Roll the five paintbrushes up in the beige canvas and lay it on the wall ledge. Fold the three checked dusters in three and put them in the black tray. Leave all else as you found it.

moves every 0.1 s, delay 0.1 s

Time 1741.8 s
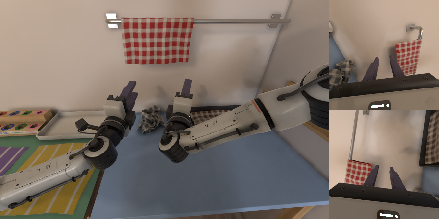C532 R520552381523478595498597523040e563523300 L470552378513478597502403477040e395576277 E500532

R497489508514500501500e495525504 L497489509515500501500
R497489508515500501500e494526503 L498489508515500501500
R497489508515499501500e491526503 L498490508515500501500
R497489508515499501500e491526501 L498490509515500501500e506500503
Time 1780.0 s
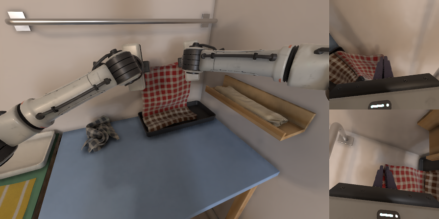C532 R529540416510526596511596473008e573515296 L481541396501527596489404527002e418548296 E500532

R503507493498500500500 L503506493498500499500
R503506493498500499500 L503507492
R503506492498500499500 L503507492498500499500
R503507492498500499500e505495497 L503507492
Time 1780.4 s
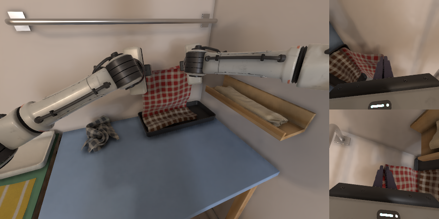C532 R530543412510529595512595470008e576515296 L482544392502529596488405529002e417550296 E500532

R503507492 L503507492498500499500
R503507492498500500500 L503507493498500499500
R503507493498500499500 L503506493498500500500
R503506493498500499500 L504507492498500500500
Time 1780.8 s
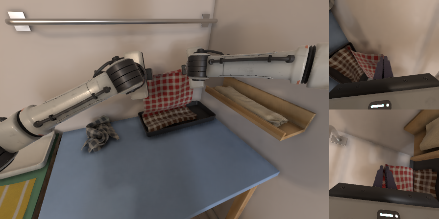C532 R532546409510531594513594468008e579513294 L483547389502532595487406532002e417551296 E500532

R504507492498500499500 L504507491497500499500
R504507492498500499500 L503507491497500499500
R503507492498500499500 L503507492498500499500
R503507491497500499500 L503508492498500499500
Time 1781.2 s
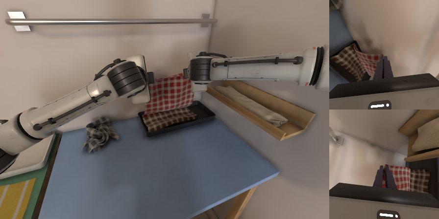C532 R533549405511534594515593465008e581513294 L485550385503535594486407535002e417552296 E500532

R503508491497500499500 L503508492497500499500
R504508492498500499500 L503507492497500499500
R504508492498501499500 L504507492498500499500
R503507492497500499500 L504508491498500499500
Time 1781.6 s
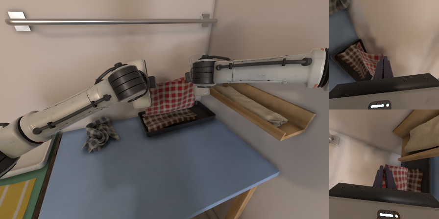C532 R535553401511537592516591462008e584513293 L486553382503539592484409539002e418553296 E500532

R503507492497500499500 L503508491497500499500
R503508491497500499500 L503508492497500499500
R504508491 L504507492497500499500
R504507492498500499500 L504507491
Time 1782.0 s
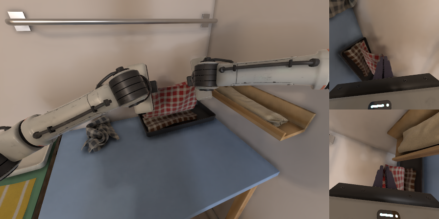C532 R536556397512541591517589458008e586512292 L488556378504542591483411542002e418555295 E500532

R504507492497500499500 L503507491498500499500
R503507492 L503508492497500499500
R503507492498500499500 L503507493497499499500
R503506494498500499500e501496498 L503506494
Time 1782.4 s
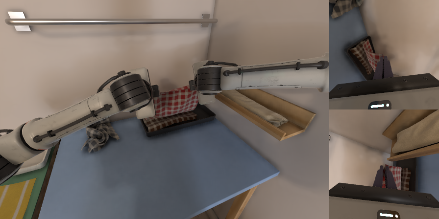C532 R538559394512543589518588455008e589512291 L489560374505545589482413545002e418556295 E500532

R502504496 L502504496499500500500
R500502497499500500500 L501502497
hold
R500500500
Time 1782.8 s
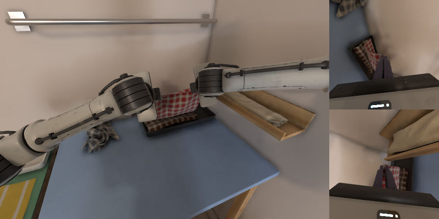C532 R538561392513545589519586454008e589512290 L490561372504546589481413546002e419557295 E500532

hold
hold
L500500500
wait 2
R500499501 L499499501
R499498502501500500500 L499498502
R498496504 L498496504501500500500
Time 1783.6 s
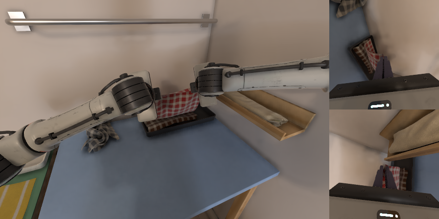C532 R538561392513545589519587454008e589511290 L490561373504546589481413546002e419557295 E500532

R497494505502500501500 L498494505
R497493507502500501500 L497493506502500501500
R497492508503500501500 L497492507503500501500
R497491508503500501500 L497492508503500501500
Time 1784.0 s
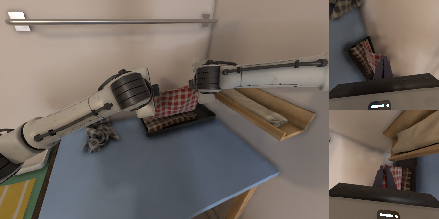C532 R537558395512542590518588456008e588512291 L489558375504544590482412544002e419556295 E500532

R497491508503500501500 L497491508
R497491508503500501500 L497491508502500501500
R496492508503500501500 L497491507503500501500
R496491508503500501500 L497491507503500501500
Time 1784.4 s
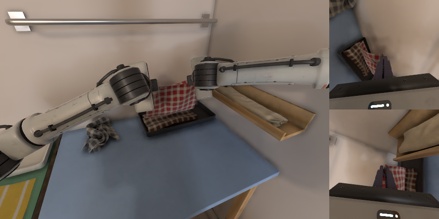C532 R536554399512539591516590460008e586512292 L488554378503541591484410541002e419555296 E500532

R497491508502500501500 L497491508503501500500
R497491508502500501500 L497491508502501500500
R496491508503500501500 L496491507502500501500
R497491507503500501500 L497491506503500501500
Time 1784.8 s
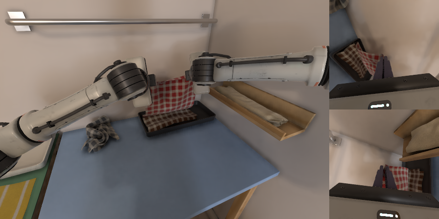C532 R534550402511536593515592463008e584512293 L486550382504537593485409538002e418553296 E500532

R498491506503500501500 L498491506503500501500e500493501
R498491506503500501500 L498490506503500501500
R498491506503500501500 L498490506503500501500
R497490506503500501500 L497490506503500501500
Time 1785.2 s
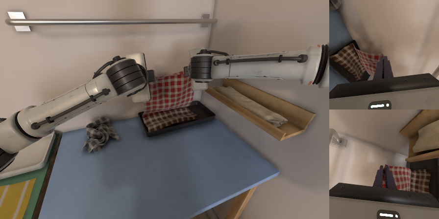C532 R533546405511532594513593467008e582513293 L485546385503533594486407533002e417551296 E500532

R497490506503500501500 L498490505503500501500
R498490505503500501500 L498490505502500501500
R499490504502500501500 L499491504502500501500
R499491503502500501500e497496499 L499491503503500501500
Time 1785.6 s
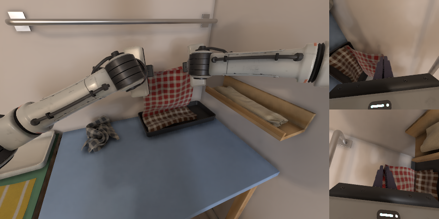C532 R532542407511528595512595471008e581513294 L484542387502530595488405530002e418549296 E500532

R499491502503500501500 L499491502503500501500
R500492501 L499492501502500501500
R500494500501500501500 L500494500
R500495500501500501500 L500496500501500500500
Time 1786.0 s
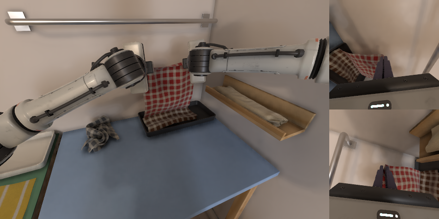C532 R532538408510525596511596473008e580511293 L484538388502527596489404527002e418548296 E500532

R500497500501500500500 L500497500501500500500
hold
hold
hold
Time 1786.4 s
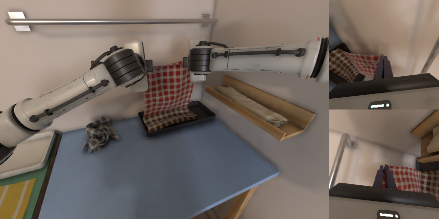C532 R532537408510525596510596474008e580511293 L484537388502526597489404526002e418548296 E500532

hold
hold
hold
hold
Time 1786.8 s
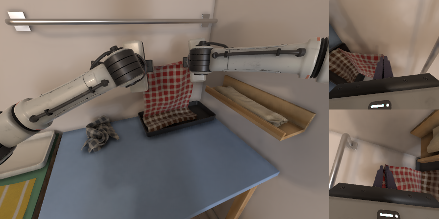C532 R532537408510525596510596474008e580511293 L484537388502526597489404526002e418548296 E500532

hold
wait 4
R500500499 L501501499
R501501498 L501501498
R502501496 L502502496
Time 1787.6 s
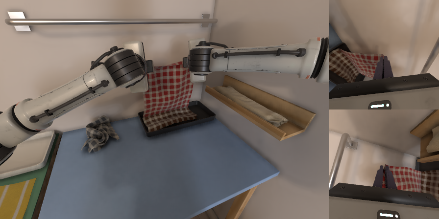C532 R532537408510525596511596474008e580511293 L484538387502526597489404526002e418548296 E500532

R503502494499500500500 L503502494499500500500
R503503492 L503503492
R503504491498500499500 L504503491499499500500
R503504492 L503504491499499500500
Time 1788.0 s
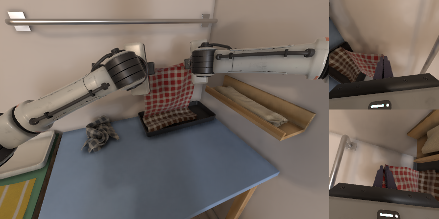C532 R533539405510526596511596473008e583511292 L485539384502527596489404527002e418548296 E500532

R504505493498500499500 L503505492498500500500
R503506493 L503506493
R502507493498500500500 L503506493498500499500
R503507494498500499500 L502507494498500499500
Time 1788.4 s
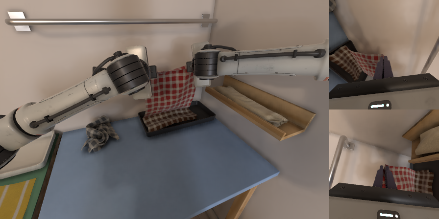C532 R534541401510528595512595471008e585510291 L487541381502529596489405529002e418549296 E500532

R503507495498500499500 L502507495498500499500
R502508495498500499500 L502508495498500499500
R502508495497500499500 L502508494498500499500
R502508495 L502508494498500499500
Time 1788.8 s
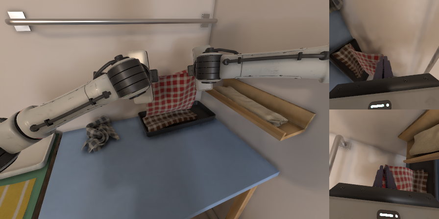C532 R535544399511531594513594468008e587510291 L488544378502532595487406532002e419551296 E500532

R502507494498500499500e501497498 L502507495497500499500
R502508495498500499500 L503508495
R502508495498500499500 L502508495498500500500
R502510496497501499500 L502509496498500499500
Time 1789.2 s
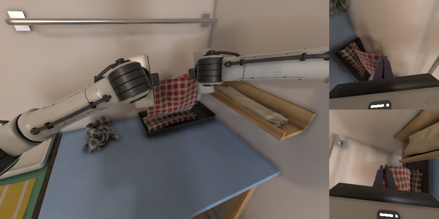C532 R536547397511534594515593465008e588509290 L489548376503535594486407535002e419552296 E500532

R502510496497500499500 L502510496497500499500
R501509496498500499500 L501510496497500499500
R502510497498500499500 L501509497498500499500
R501510497497500499500 L501510497498500499500e500499500
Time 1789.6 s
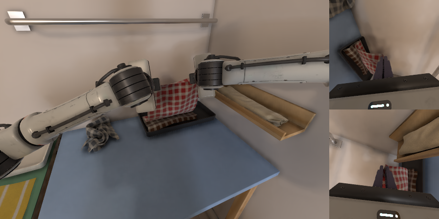C532 R537552395512537592516591461008e589510290 L489552374503539592484409539002e419554296 E500532

R501510497 L501511497497500499500e500499500
R501510497498500499500 L501510497497500499500e499503499
R501510497497500499500 L501510497497500499500
R501511497497500499500 L501510497497500499500
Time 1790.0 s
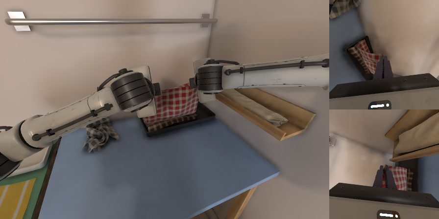C532 R538556394512540591517589458008e589511290 L490556373504542591483411542002e419554296 E500532

R502511497498500499500 L501510497
R501509497498500499500 L501509497498500499500
R501507498498500499500 L501508498498500499500
R500505498 L501506498
